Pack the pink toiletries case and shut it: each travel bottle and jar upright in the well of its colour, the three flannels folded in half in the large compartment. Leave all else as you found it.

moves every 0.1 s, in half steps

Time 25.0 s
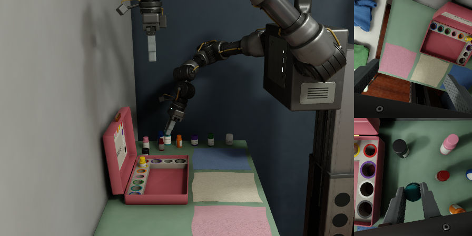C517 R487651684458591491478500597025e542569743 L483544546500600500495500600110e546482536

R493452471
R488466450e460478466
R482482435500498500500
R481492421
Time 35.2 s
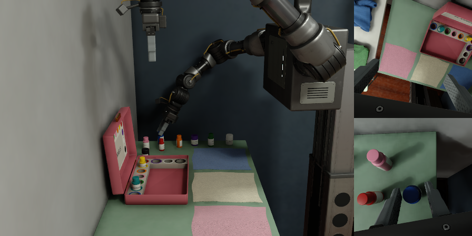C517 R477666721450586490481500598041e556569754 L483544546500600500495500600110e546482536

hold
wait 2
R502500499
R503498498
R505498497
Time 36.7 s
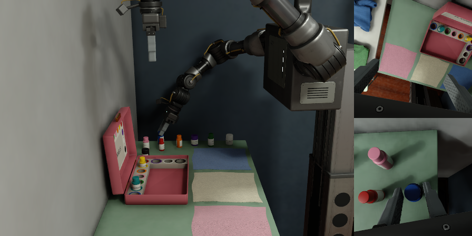C517 R477666721450586490481500598035e556569754 L483544546500600500495500600110e546482536

R500498500500500500497
hold
R500500500500500500497
hold
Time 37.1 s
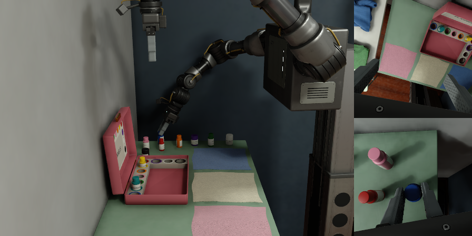C517 R477666721450586490481500598029e556569754 L483544546500600500495500600110e546482536

R502500499500500500497
hold
R500500500500500500497
hold
R500500500500500500497
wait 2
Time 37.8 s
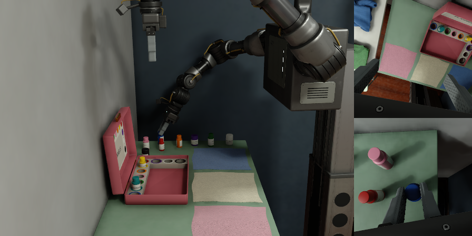C517 R477666721450586490481500598024e556569754 L483544546500600500495500600110e546482536

R500492500
R500482500
R500464500
R502450499
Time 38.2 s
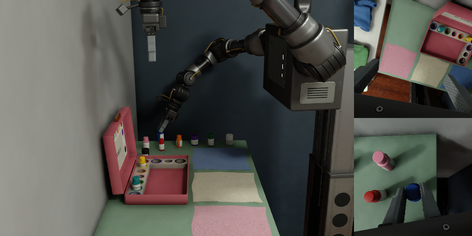C517 R477661721450586490481500598024e557567755 L483544546500600500495500600110e546482536

R501436497
R498430494
R498440482
R496454466500498500500
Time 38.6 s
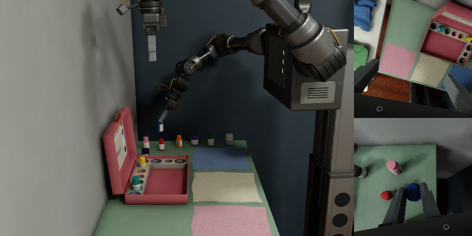C517 R477648718449586490481500598024e559562758 L483544546500600500495500600110e546482536

R493472444500496500500e474488486
R490484425500496500500e460494476
R489494413500496500500e450504466
R490498407500494500500e447506461
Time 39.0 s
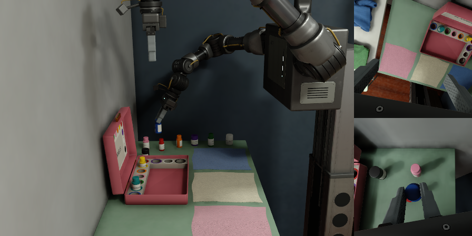C517 R475645702450586489478500598024e552561753 L483544546500600500495500600110e546482536

R491500405500494500500
R492498406500494500500
R491498405
R490500407499496498500
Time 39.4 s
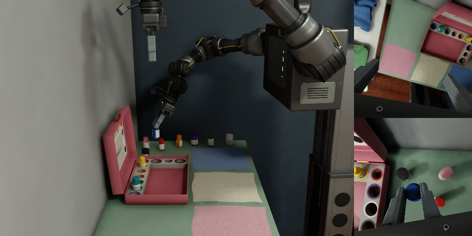C517 R474645682450586487474500597024e540563743 L483544546500600500495500600110e546482536

R492500406500494500500e446504442
R490498407500494500500e447502437
R491498405500494500500e448504431
R490498407500494500500e452506426
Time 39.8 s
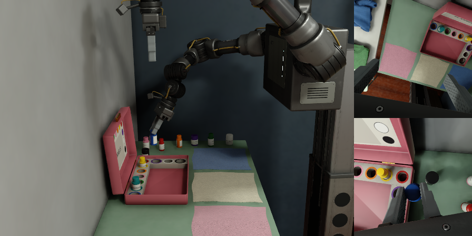C517 R472645662451586485470500595024e529564730 L483544546500600500495500600110e546482536

R490498407e455506427
R490498407500496500500e458506424
R492500406500494500500e462504422
R490498407500494500500
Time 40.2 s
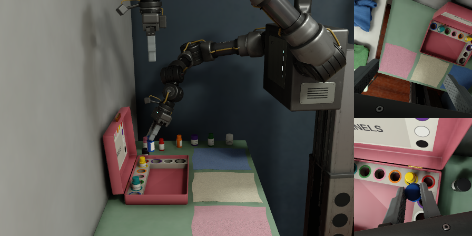C517 R470645642452586483467500594024e520565714 L483544546500600500495500600110e546482536

R492498406500494500500
R492498406500494500500
R490500407500496500500e478502414
R490498407498496501500e482500413
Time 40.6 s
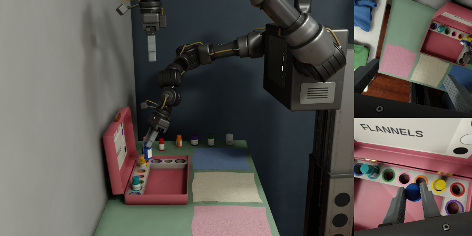C517 R468645622452586481463500593024e514566696 L483544546500600500495500600110e546482536

R490498407498494501500e487502417
R492498406500494500500e490502415
R490498407500494500500e494500410
R492498409
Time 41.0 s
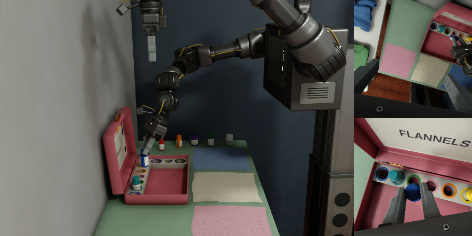C517 R466645603453586479459500591024e512566677 L483544546500600500495500600110e546482536

R490498407500496500500
R492500406500494500500
R489502413499494503500
R489506423499496503500
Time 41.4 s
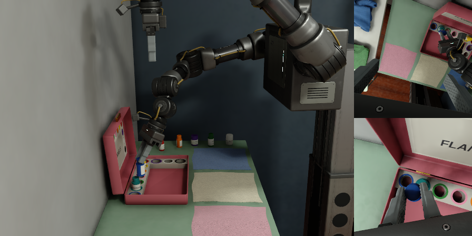C517 R463645584454586478456500590024e514568658 L483544546500600500495500600110e546482536

R484514441500496500500
R478522457
R477528477
R482532491
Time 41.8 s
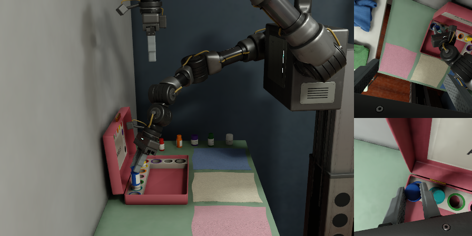C517 R459650575455586477455500589024e519571644 L483544546500600500495500600110e546482536

R489536498
R496534501
R498530501
R500522500
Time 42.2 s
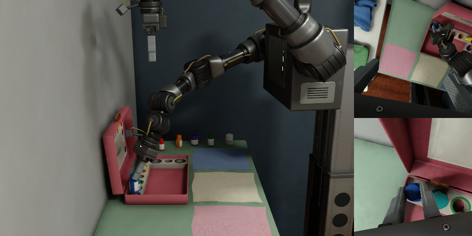C517 R458657575454586477455500589024e522575640 L483544546500600500495500600110e546482536

R500516500
R501510502
R500506500
hold
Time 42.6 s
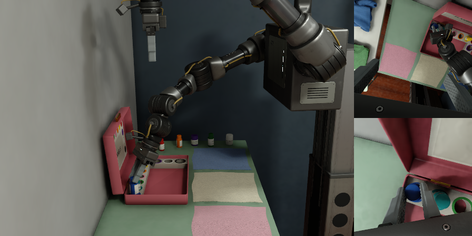C517 R458659575454586477455500589024e523577639 L483544546500600500495500600110e546482536

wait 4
R500500500
R500502500
R500504500
R500506500
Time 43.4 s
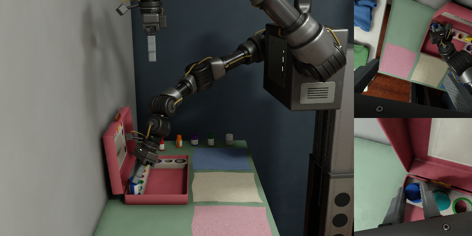C517 R458660575454586477455500589024e523577639 L483544546500600500495500600110e546482536

R502510499
R502512499
R500516500
R500518500
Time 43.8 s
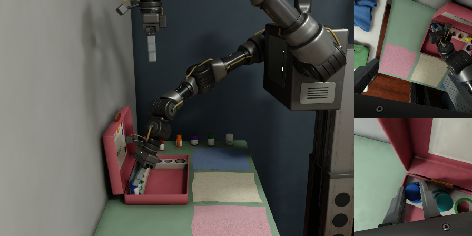C517 R458663575454586477455500589024e525579637 L483544546500600500495500600110e546482536

R500516500
R500512500
R501506502
hold
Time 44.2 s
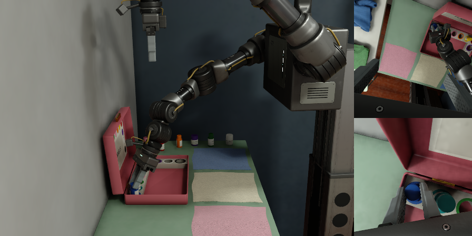C517 R458665575454586477455500589024e526581635 L483544546500600500495500600110e546482536

hold
hold
R500500500500500500512
hold
hold
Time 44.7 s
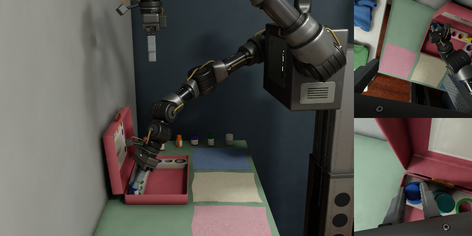C517 R458665575454586477455500589029e526581635 L483544546500600500495500600110e546482536

hold
hold
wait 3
R500494500
R502486499e493486507
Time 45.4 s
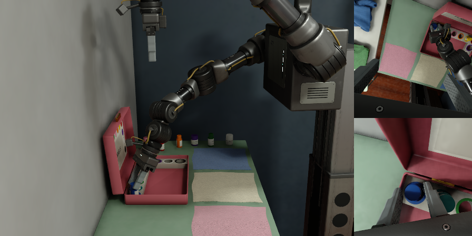C517 R458664575454586477455500589036e526581636 L483544546500600500495500600110e546482536

R504476499e486478519
R511468502e479474529
R521462505
R529464511
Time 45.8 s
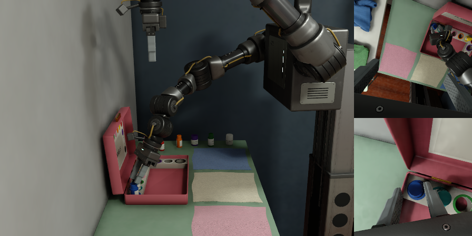C517 R460658575454586477455500589036e521576641 L483544546500600500495500600110e546482536

R532472529500502500500
R530482547501504497500
R523492566499506496500
R515498582501506494500e482494580
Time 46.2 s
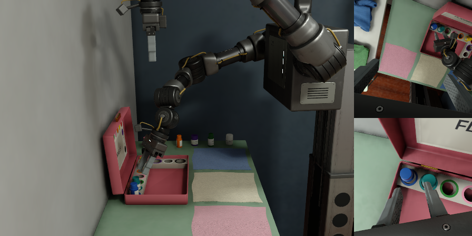C517 R466654584454586478457500590036e516574656 L483544546500600500495500600110e546482536

R510504590502506496500e486494582
R510504590502508496500e490496582
R512504589501508494500e495498581
R510502590501506494500e498496579
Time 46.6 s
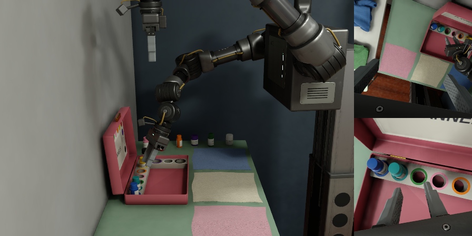C517 R469654603456588481462501593036e514573673 L483544546500600500495500600110e546482536

R511502591502506496500e502496581
R511502591502506496500e505496579
R510502590501508494500e508496576
R510502590501508494500e512494574
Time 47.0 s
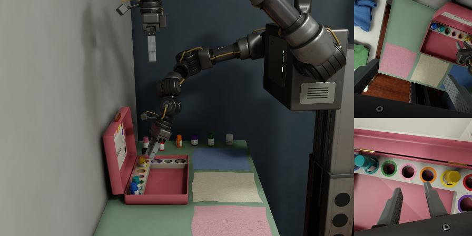C517 R471655623458589484467501594036e515572690 L483544546500600500495500600110e546482536

R510504590502506496500e514494575
R512504589502506496500e518494577
R512502589501506497500e521494570
R510502590501508497500
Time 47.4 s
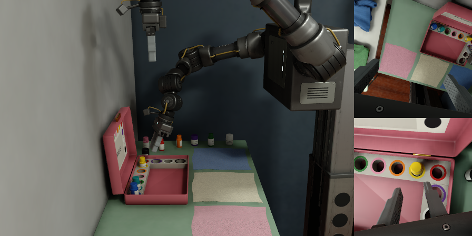C517 R473655642459590487471501596036e518570707 L483544546500600500495500600110e546482536

R512502589501508494500
R512502589501506494500
R509502588502506496500
R510504590502506496500e532488561
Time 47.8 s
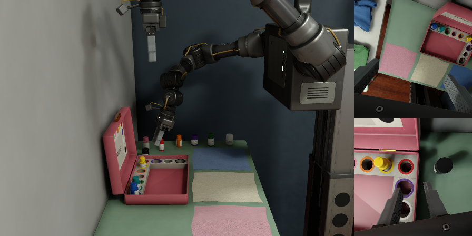C517 R475656661461592490476501597036e525570721 L483544546500600500495500600110e546482536

R511502591502508496500e534484561
R511500591501508497500e538488559
R512502589499506496500e540492555
R512504589501506494500e539494551
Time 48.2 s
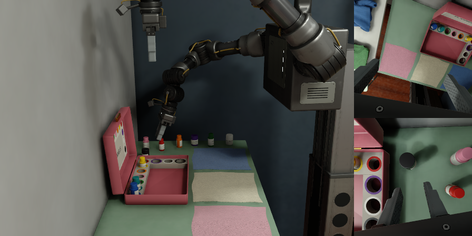C517 R477656680464593492481501598036e533567734 L483544546500600500495500600110e546482536

R511504584502506496500e538494545
R511510580502506496500e534494540
R505518562501506497500e525500526
R503526544
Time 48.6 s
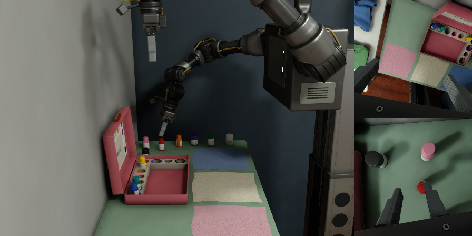C517 R479659696466594495486500599036e539566742 L483544546500600500495500600110e546482536

R504534524
R502538511
R500534500
R500524500
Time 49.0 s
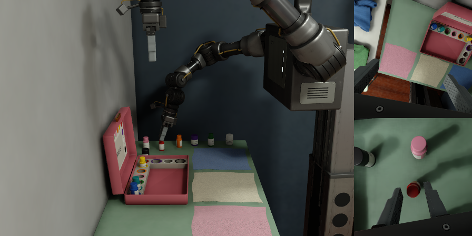C517 R479666700466594495486500599036e541570742 L483544546500600500495500600110e546482536

R502516499
R502510499
hold
R500500500
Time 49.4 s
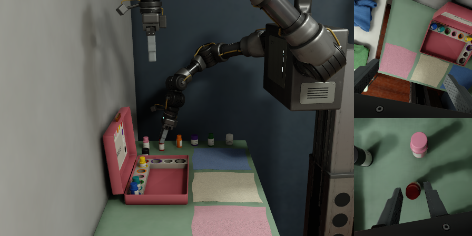C517 R480669700466594495486500599036e541572742 L483544546500600500495500600110e546482536

hold
hold
R500500500500500500497
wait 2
R502498499500500500497
hold
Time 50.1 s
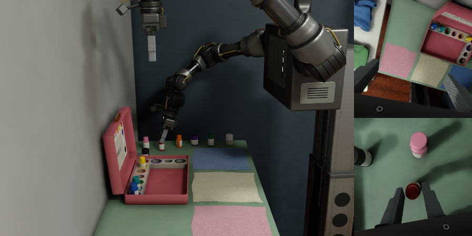C517 R480669700466594495486500599030e541572742 L483544546500600500495500600110e546482536

R500500500500500500497
hold
R500500500500500500497
hold
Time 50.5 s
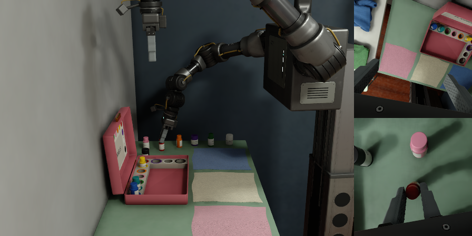C517 R480669700466594495486500599024e541572742 L483544546500600500495500600110e546482536

R500498500500500500497
hold
R500500500500500500497
hold
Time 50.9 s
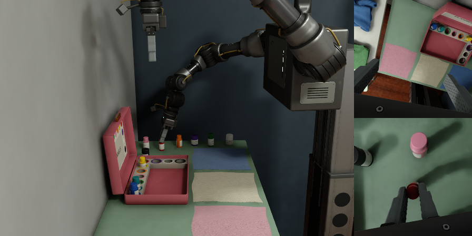C517 R479668700466594495486500599020e541571742 L483544546500600500495500600110e546482536

R500500500500500500497
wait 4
R500492500
R502484499
R500468500
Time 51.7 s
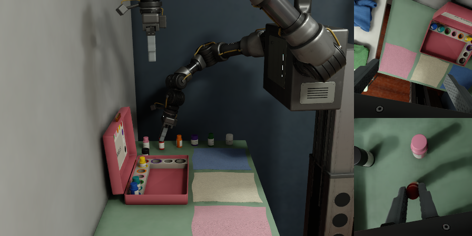C517 R480666700466594495486500599020e541571742 L483544546500600500495500600110e546482536

R500452500
R499438498e498462508
R499436496
R497440488500502500500
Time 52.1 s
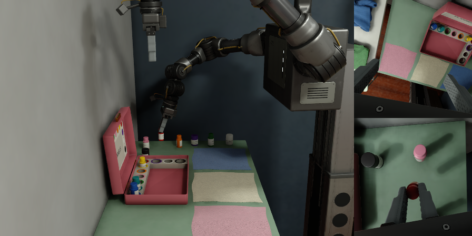C517 R479654699466594495486500599020e541564744 L483544546500600500495500600110e546482536

R493450476
R486466454502502499500
R481480436502504499500
R479492423500504500500
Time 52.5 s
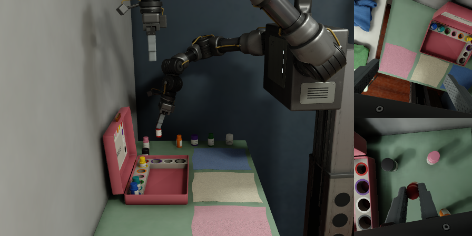C517 R476647689466594496489500599020e536561739 L483544546500600500495500600110e546482536

R475498418500504500500e449502436
R476500415500504500500e447498429
R476498415500506500500
R477498416
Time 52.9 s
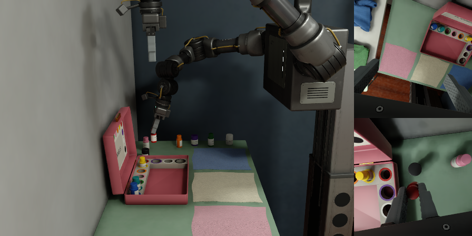C517 R471647671466594497492500600020e525561724 L483544546500600500495500600110e546482536

R475498418500504500500
R476504425500504500500
R475508435500504500500
R475516452
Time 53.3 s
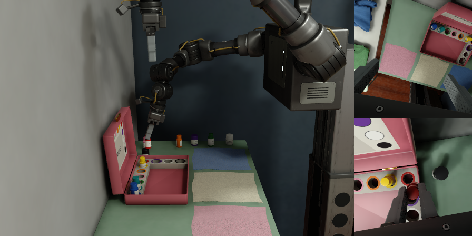C517 R466648655466594498495500600020e518563709 L483544546500600500495500600110e546482536

R475524466
R479530483
R484532491
R492532498e499514488
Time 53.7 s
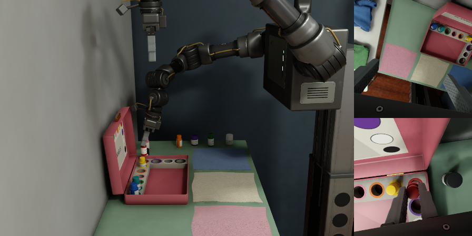C517 R462655652466594498495500600020e516567701 L483544546500600500495500600110e546482536

R497530499e501512494
R500526500e502514496
R503524501
R500516500
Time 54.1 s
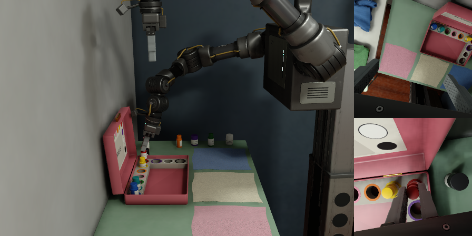C517 R462660652466594498495500600020e516570700 L483544546500600500495500600110e546482536

R500510500
hold
hold
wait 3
R501500502
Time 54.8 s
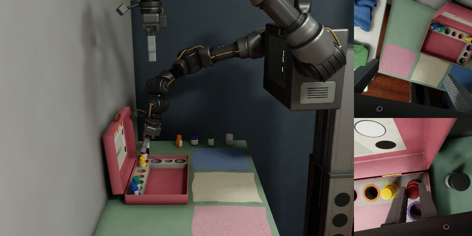C517 R462661652466594498495500600020e517571700 L483544546500600500495500600110e546482536

R501502502
hold
R502504499
R502506499
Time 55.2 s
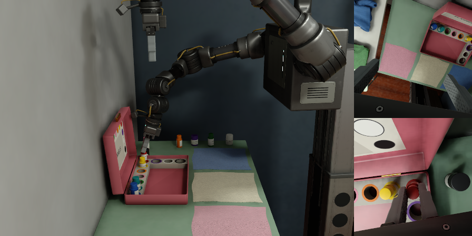C517 R462662652466594498495500600020e517572700 L483544546500600500495500600110e546482536

R500510500
R500512500
R501516502
R501518502
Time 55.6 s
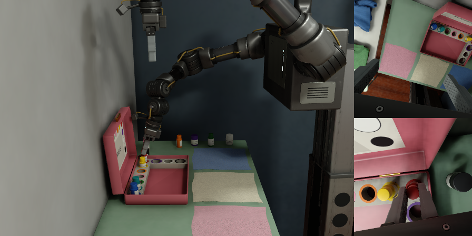C517 R462664652466594498495500600020e517573699 L483544546500600500495500600110e546482536

R500516500
R502512499
hold
hold
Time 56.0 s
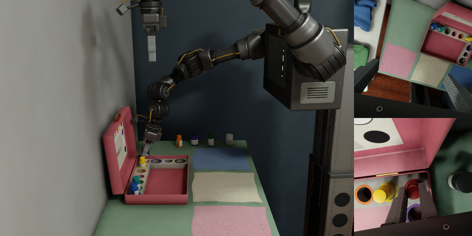C517 R462667652466594498495500600020e517575699 L483544546500600500495500600110e546482536

hold
R500500500500500500511
hold
hold
hold
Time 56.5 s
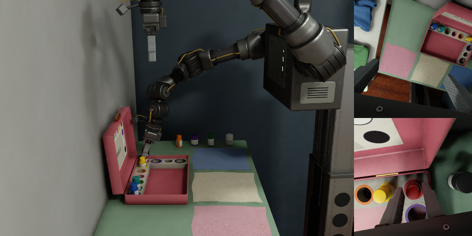C517 R462667652466594498495500600031e517575699 L483544546500600500495500600110e546482536

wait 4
R500494500
R500486500
R503474501
R506464501
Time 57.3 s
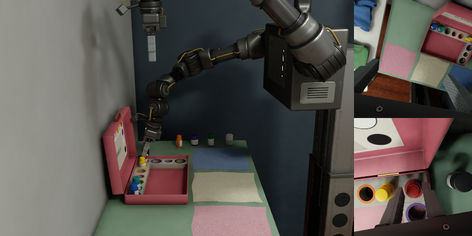C517 R462664652466594498495500600031e517574700 L483544546500600500495500600110e546482536

R510460510
R511462524500500500503e501468530
R508472543500498500500
R503484561
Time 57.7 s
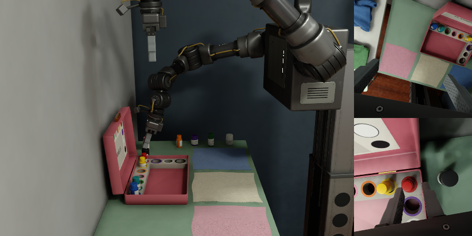C517 R464657657466594498494500600034e518568706 L483544546500600500495500600110e546482536

R498496576500496500500
R496500583500496500500
R496502587500496500500
R493502587500496500503
